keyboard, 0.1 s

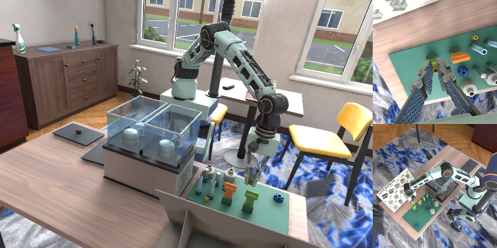R 287 516 674, 0 100 -1, -93 0 38, 11. Base. Camera 691, 5 44 90, 99 -11 0

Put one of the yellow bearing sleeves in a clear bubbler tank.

> a16 r14 w11 x11
